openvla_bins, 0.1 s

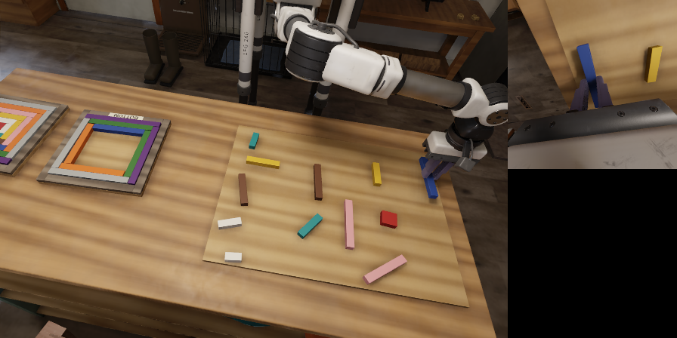R 449 11 761, -6 61 79, -99 -15 4, 16. Base. Camera 641, 6 -61 -79

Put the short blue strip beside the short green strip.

110 124 125 128 128 127 20 128 128 128
